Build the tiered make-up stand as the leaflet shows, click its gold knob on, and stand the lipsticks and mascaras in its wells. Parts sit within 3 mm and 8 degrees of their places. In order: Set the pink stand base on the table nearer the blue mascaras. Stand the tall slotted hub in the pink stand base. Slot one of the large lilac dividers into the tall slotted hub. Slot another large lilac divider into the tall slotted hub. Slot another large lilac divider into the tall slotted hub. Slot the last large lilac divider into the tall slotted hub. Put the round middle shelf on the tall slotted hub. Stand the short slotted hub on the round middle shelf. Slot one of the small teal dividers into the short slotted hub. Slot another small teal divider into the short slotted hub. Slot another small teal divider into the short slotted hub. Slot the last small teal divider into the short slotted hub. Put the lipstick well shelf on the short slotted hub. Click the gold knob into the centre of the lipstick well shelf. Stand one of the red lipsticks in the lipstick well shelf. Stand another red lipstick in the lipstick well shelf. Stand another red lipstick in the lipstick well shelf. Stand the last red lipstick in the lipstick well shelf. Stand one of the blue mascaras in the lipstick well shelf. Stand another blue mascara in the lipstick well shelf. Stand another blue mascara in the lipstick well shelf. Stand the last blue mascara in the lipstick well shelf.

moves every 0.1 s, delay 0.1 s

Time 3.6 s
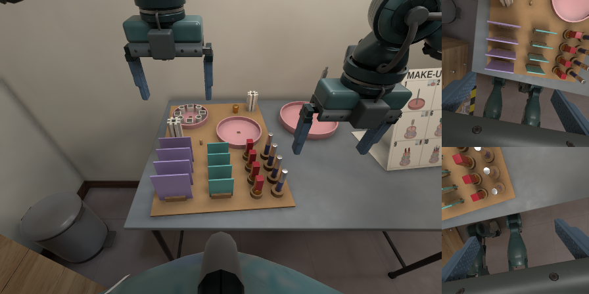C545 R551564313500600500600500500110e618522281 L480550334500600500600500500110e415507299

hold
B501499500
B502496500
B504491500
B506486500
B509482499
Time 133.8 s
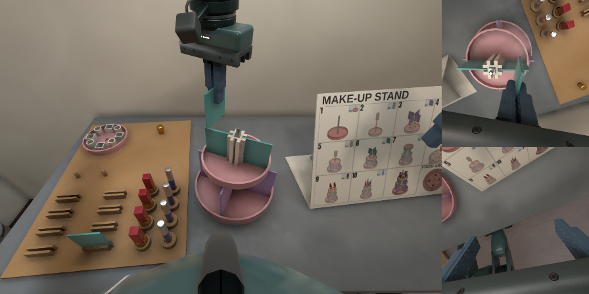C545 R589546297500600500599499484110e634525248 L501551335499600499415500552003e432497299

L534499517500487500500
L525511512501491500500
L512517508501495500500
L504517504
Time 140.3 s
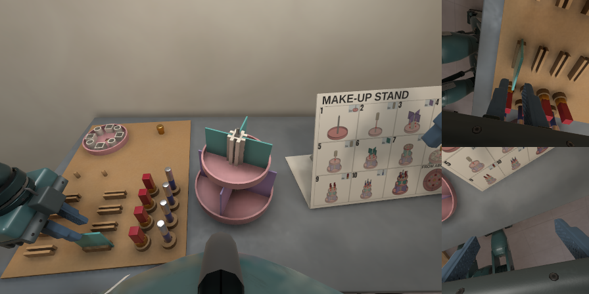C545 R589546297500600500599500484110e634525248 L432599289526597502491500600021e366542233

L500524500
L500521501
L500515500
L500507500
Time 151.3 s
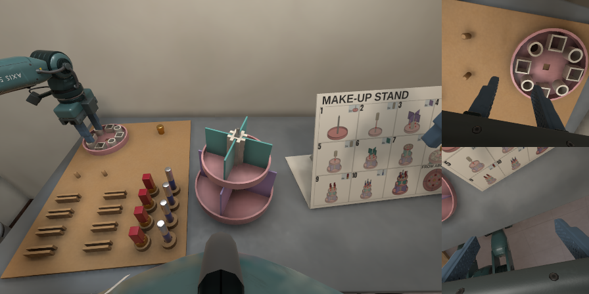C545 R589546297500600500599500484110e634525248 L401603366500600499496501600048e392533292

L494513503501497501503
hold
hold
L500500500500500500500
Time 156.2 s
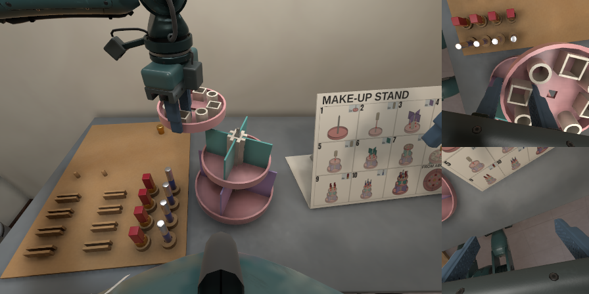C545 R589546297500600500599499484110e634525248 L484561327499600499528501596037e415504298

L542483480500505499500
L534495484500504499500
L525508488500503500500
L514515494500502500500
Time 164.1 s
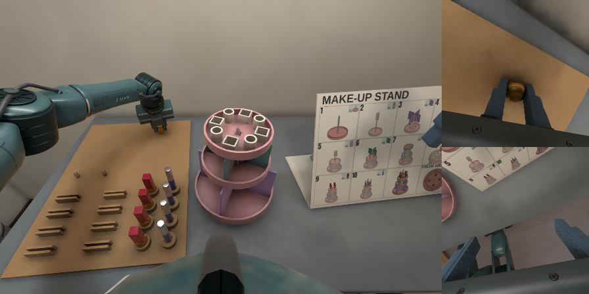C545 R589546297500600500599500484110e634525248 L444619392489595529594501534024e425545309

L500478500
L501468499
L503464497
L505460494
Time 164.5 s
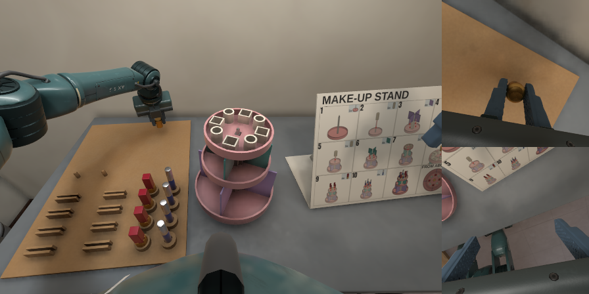C545 R589546297500600500599500484110e634525248 L444611392489595529594501534024e423541309

L510458491e493473497
L516460485e494470496
L521463480499499500500e494473494
L526467474
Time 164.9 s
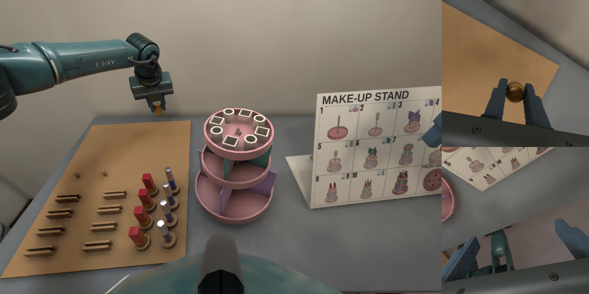C545 R589546297500600500599500484110e634525248 L449592387488595529594501534024e419529307

L532470470
L535473468
L536475467499499499500
L537475465
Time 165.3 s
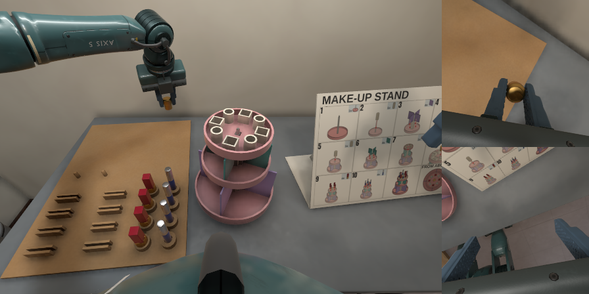C545 R589546297500600500599500484110e634525248 L463579375488595529594501535024e418520305

L537476465500499500500
L537476466500499500500
L537475466499499500500
L536475466499499500500
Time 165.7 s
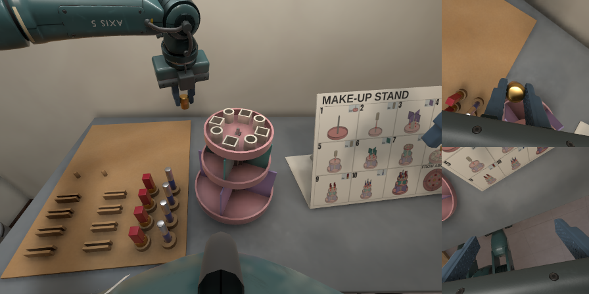C545 R589546297500600500599500484110e634525248 L478569360488595529593500537024e421512304

L537475466500499500500
L536476467500499500500e524480496
L537475466500499500500e526479495
L537476466e527482495
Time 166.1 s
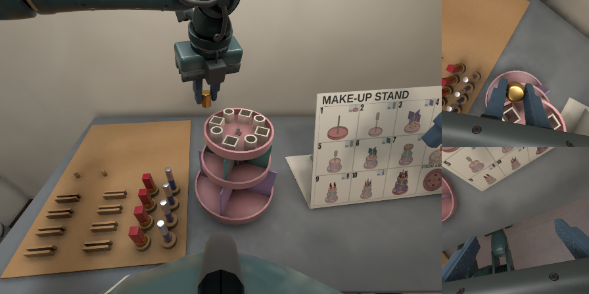C545 R589546297500600500599500484110e634525248 L494558346488595529592500538024e430504302

L535479468499499500500e527485495
L528492474
L521504480
L512513489
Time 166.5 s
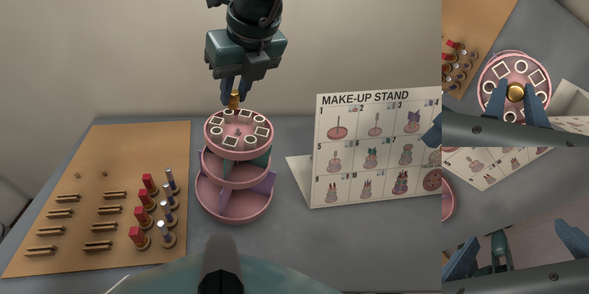C545 R589546297500600500599500484110e634525248 L507552334487595528592501540024e440498300

L505515495
L501511499
hold
hold
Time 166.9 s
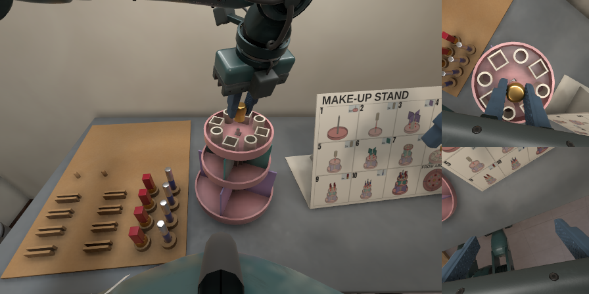C545 R589546297500600500599500484110e634525248 L510557331487595528592501539024e443499301

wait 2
L500505501
L500510501
L500513501
L500512501
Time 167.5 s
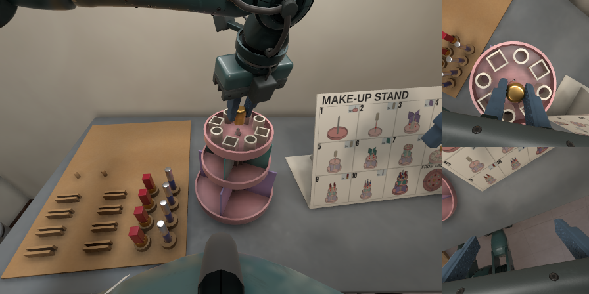C545 R589546297500600500599500484110e634525248 L509560332487595528592501539024e443500302

L499510500
L500508500
L500506500
L500506500
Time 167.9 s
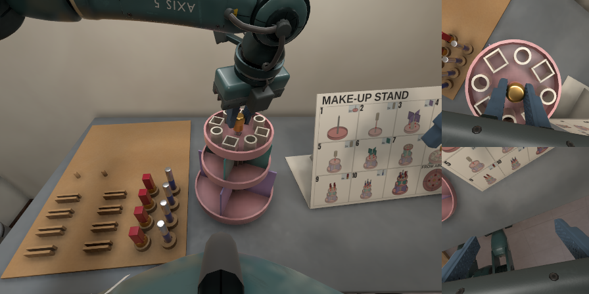C545 R589546297500600500599500484110e634525248 L509564332487595528592501539024e443502303

L500507500
L500507500
L500506500
L500506500
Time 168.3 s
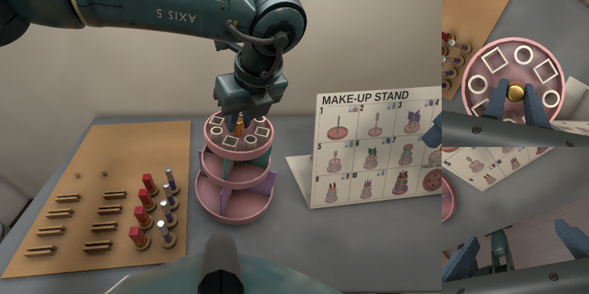C545 R589546297500600500599500484110e634525248 L509567332487595528592501539024e443504304

L500507500
L500509500500500500500
hold
hold
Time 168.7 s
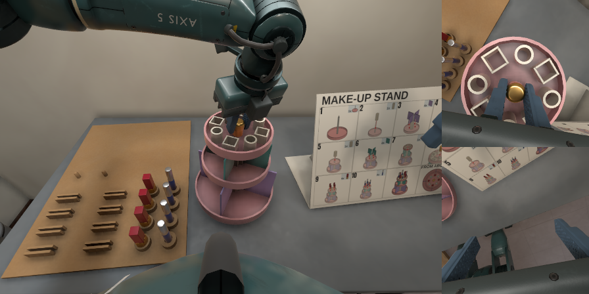C545 R589546297500600500599500484110e634525248 L509567332487595529592500539024e443504304

L500506500
L500503500
L500500500
L500498500
L500497500
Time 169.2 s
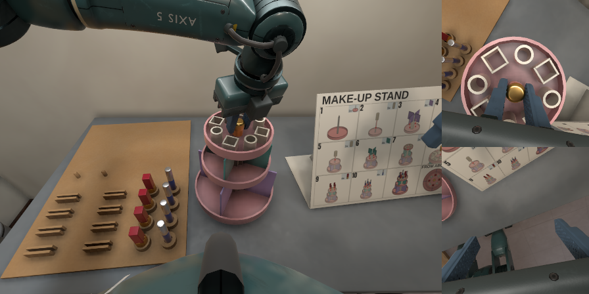C545 R589546297500600500599500484110e634525248 L509567332487595529592500539024e443504304

hold
hold
L500497500500500500516
hold
hold
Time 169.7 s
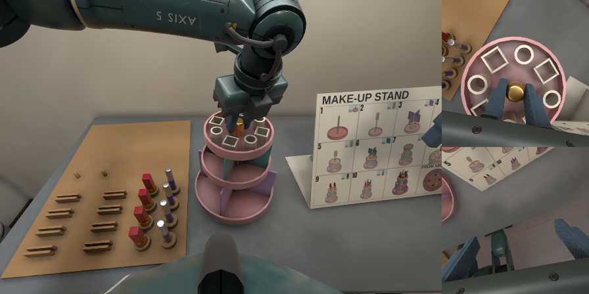C545 R589546297500600500599500484110e634525248 L509567332488595528592500539030e443504304

hold
L500496500
L500486500
L498475500
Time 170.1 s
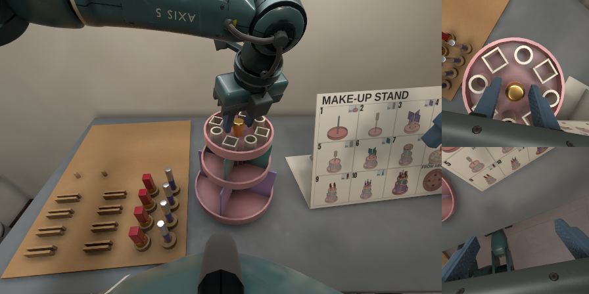C545 R589546297500600500599500484110e634525248 L509566332487595528592500539040e443503303

L494465499499501500500
L484469498498503499500
L471484498496505498500e467495494
L460501497494507498497e456504495
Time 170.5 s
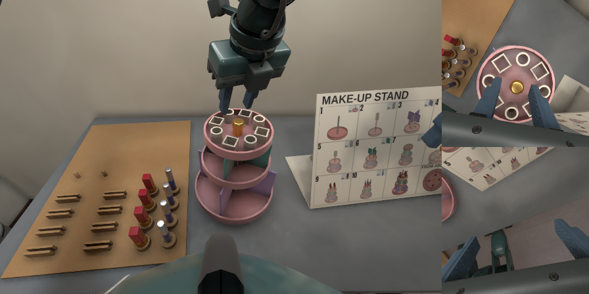C545 R589546297500600500599500484110e634525248 L506553332489596527593500538040e439499301

L455513496493507498500e451513496
L452520496492508498500e449518494
L451521496492508498500
L451521495492508499500
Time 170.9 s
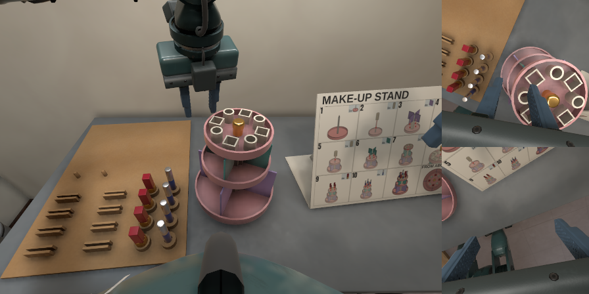C545 R589546297500600500599500484110e634525248 L491556330494598520596500529037e419503299

L451521495493508499500
L453523496493508499497
L456526496493507499500
L464529497494506500500e474518486
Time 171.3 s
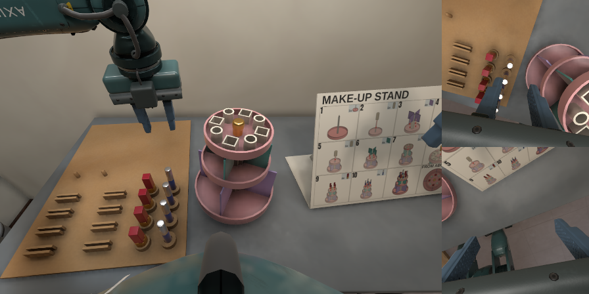C545 R589546297500600500599500484110e634525248 L467566328499600509599500515035e399513292

L471534497495505500500e480516488
L479536498497503500500
L485537499498502500500
L492537500
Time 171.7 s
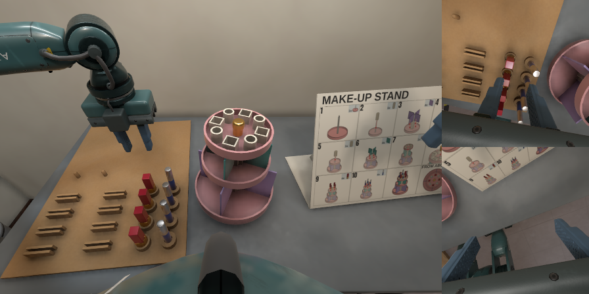C545 R589546297500600500599500484110e634525248 L454580327500600501600500508034e390521287

L496536500
L499531500
L500523500500500500500
L500515500
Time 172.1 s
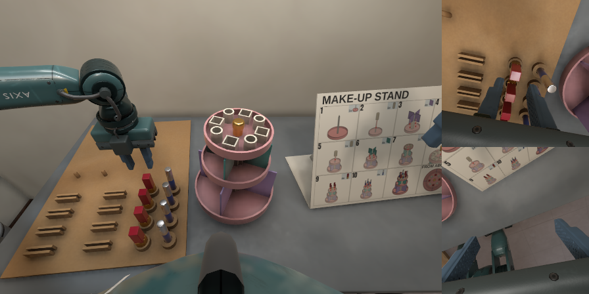C545 R589546297500600500599500484110e634525248 L452593326500600500600500507034e389527288

hold
hold
hold
hold
L500500500
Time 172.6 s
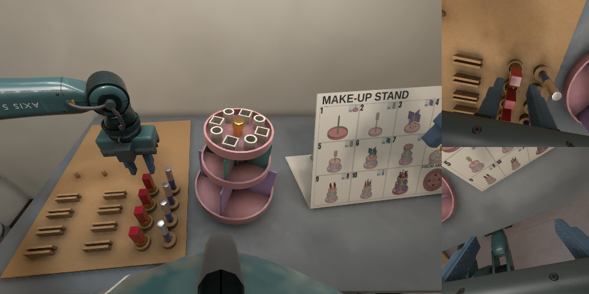C545 R589546297500600500599500484110e634525248 L452599326500600500600500507034e389529288

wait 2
L500508500499499500500
L501516501499498501500
L501523501500498501500
L500524500e502507503
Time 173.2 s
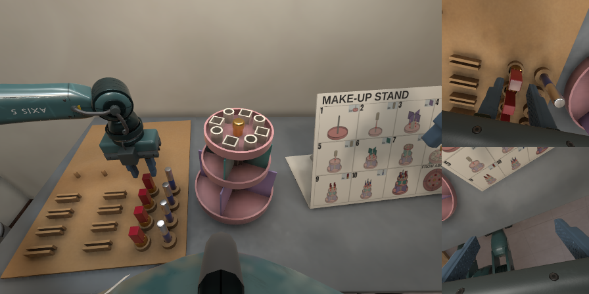C545 R589546297500600500599500484110e634525248 L452603327499600500600501509034e390531289

L499520499e503505503
L500513500
L501507500
hold
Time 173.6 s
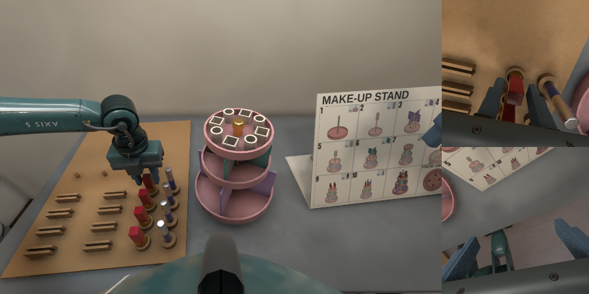C545 R589546297500600500599500484110e634525248 L452611326499600500600501509034e391533290

L500500500
L500500500500500500466
hold
hold
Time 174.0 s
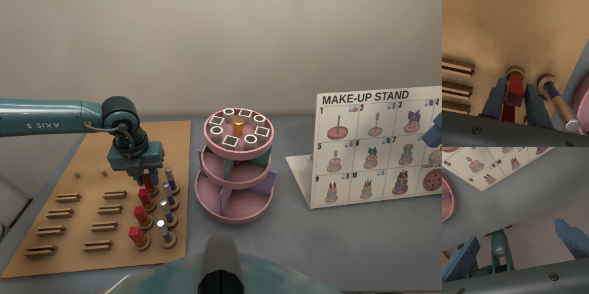C545 R589546297500600500599500484110e634525248 L452611326499600500600501509024e391533290

hold
hold
hold
L500489500
L500478500
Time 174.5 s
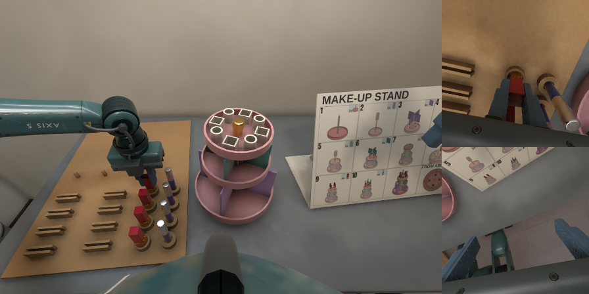C545 R589546297500600500599500484110e634525248 L452611326499600500600501509018e391533290

L500469500
L500465500
L500462500
L499462500
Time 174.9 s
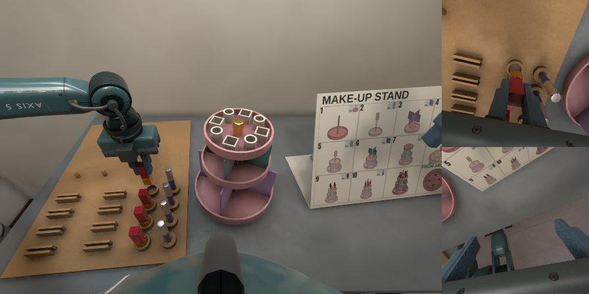C545 R589546297500600500599500484110e634525248 L452597327499600500600501509018e390529289

L500461500
L500462500e501482496
L501462500
L503462500
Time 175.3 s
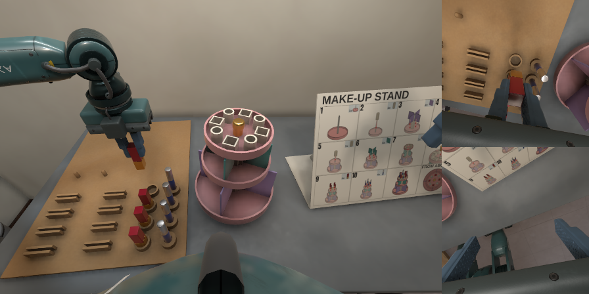C545 R589546297500600500599500484110e634525248 L452581326499600500600501509018e389522287

L506461500500501500500
L510460500500502500500
L518462500499503500500
L525464500499505500500e521479510
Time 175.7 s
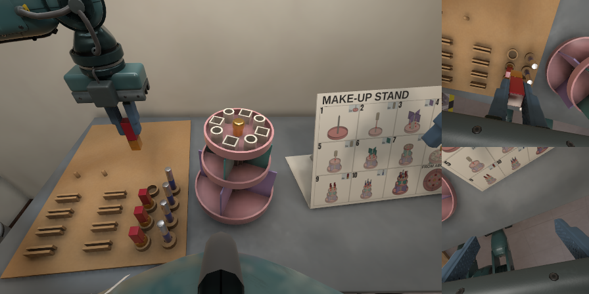C545 R589546297500600500599500484110e634525248 L456564326499600500600501507018e392516287

L534468500500507500500e527479513
L541473499500508500500e532481515
L547480500500509500500e538484517
L551484500500510500500
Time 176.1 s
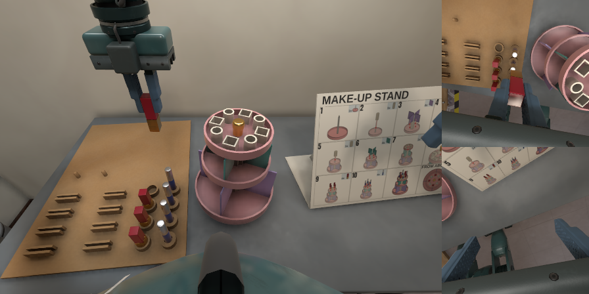C545 R589546297500600500599499484110e634525248 L471551326499600499600501497018e403507292

L554487500500510499500
L553489500500510499500
L553489500501511499500
L554489499501511500500e551491507
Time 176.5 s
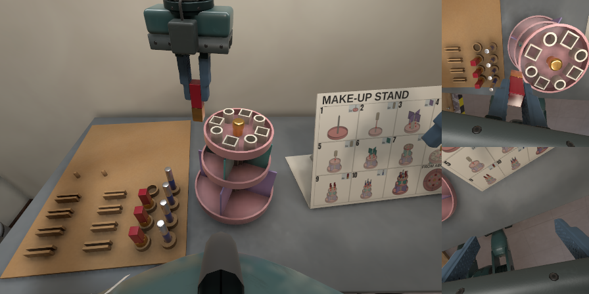C545 R589546297500600500599499484110e634525248 L490546327499600499599501484018e422503300

L554489499500510500500e552492504
L551491500500510500500e550496501
L542502500500508499500
L531513500501506499500
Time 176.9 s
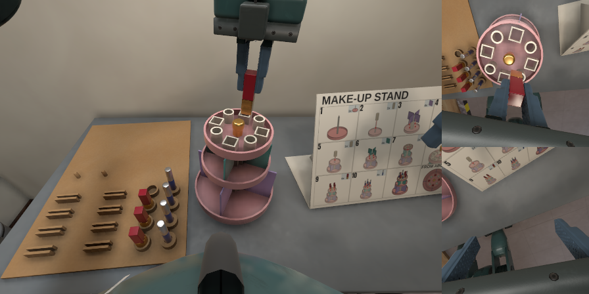C545 R589546297500600500599500484110e634525248 L513542326499600499595501469018e444500302

L516518501
L506517501
L501511500500501500500
hold
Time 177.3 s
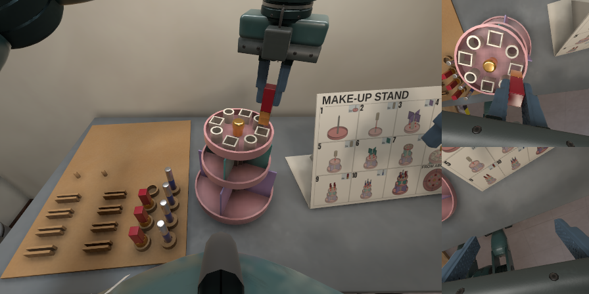C545 R589546297500600500599500484110e634525248 L522548326499600500593501464018e451503303

L499500500500500500500
hold
hold
hold
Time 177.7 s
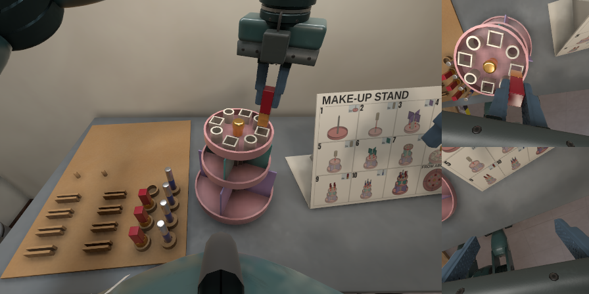C545 R589546297500600500599500484110e634525248 L521549326499600500593501463018e451504303

L501504500
L501508500499501499500
L501510501
L500509501
L500508500
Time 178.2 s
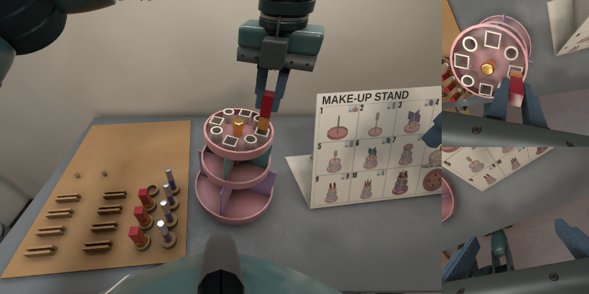C545 R589546297500600500599500484110e634525248 L522551327500600499593499463018e451505304

L500506500
L500505500
L500506500
L500508500
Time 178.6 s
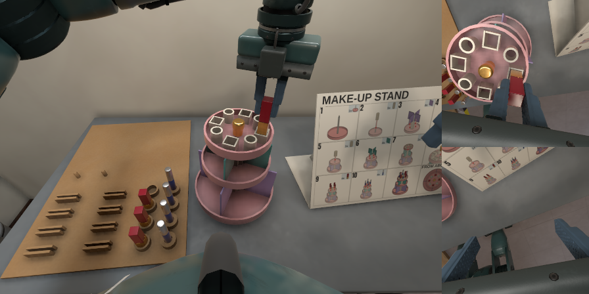C545 R589546297500600500599500484110e634525248 L522554327500600499593499463018e450507305

L499510500
L499510500
L500508500
hold
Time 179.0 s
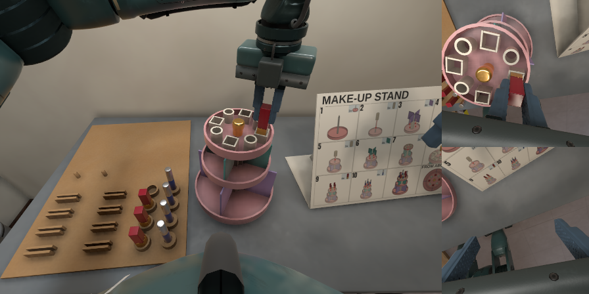C545 R589546297500600500599500484110e634525248 L522558327500600499593500463018e450508305

hold
hold
hold
hold
L500500500500500500516
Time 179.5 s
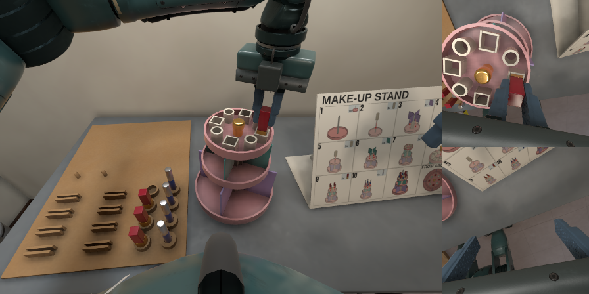C545 R589546297500600500599500484110e634525248 L522559327500600499593500463018e450509306

hold
hold
hold
L500494500
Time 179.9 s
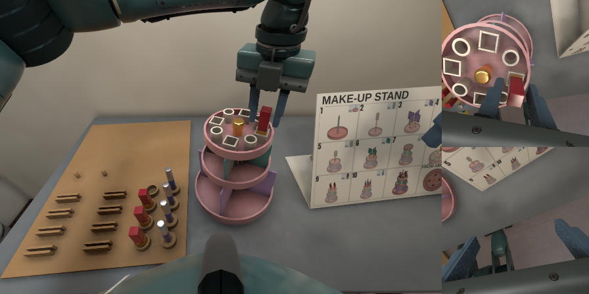C545 R589546297500600500599500484110e634525248 L522559327500600499593500463034e450509306

L500484500
L498472500
L495463499500499500500
L486469497500497500500e492483493
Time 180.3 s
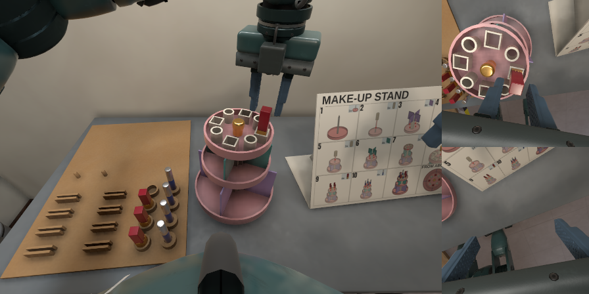C545 R589546297500600500599500484110e634525248 L521551327500600499593499463034e450506304

L473486495500495500500e475488495
L462506494500493500500
L455520493500491500500
L452528493500491501500
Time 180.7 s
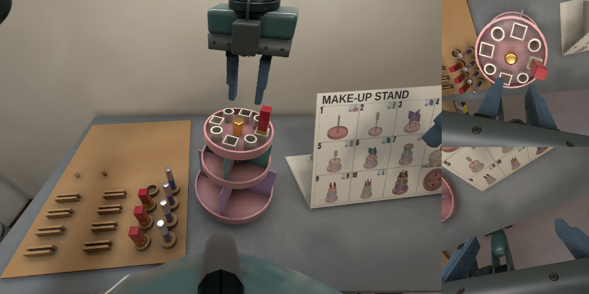C545 R589546297500600500599500484110e634525248 L509547324500600499596500471034e440501302

L452531492500491501500
L453531492500491500500
L453530492499491500500e454512488
L452530492499491501500
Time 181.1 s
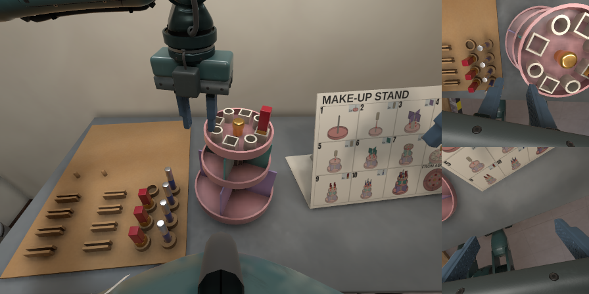C545 R589546297500600500599500484110e634525248 L491558321500600500598500482034e419507301

L452530492500491501500
L453530492500491500500
L453531492500491500500
L458533493500492501500e466518478
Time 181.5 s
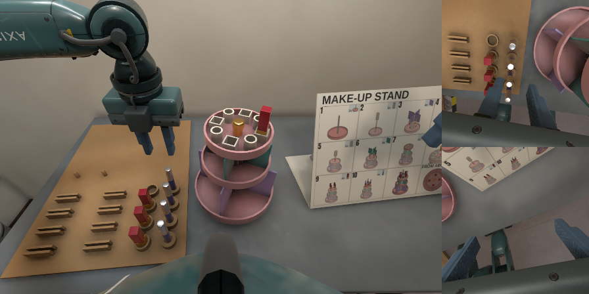C545 R589546297500600500599500484110e634525248 L468573317500600500600500497034e400514293

L465536494500493501500e474517481
L475538496500495500500e482518487
L484540498500497500500e490517494
L492535499e495515499
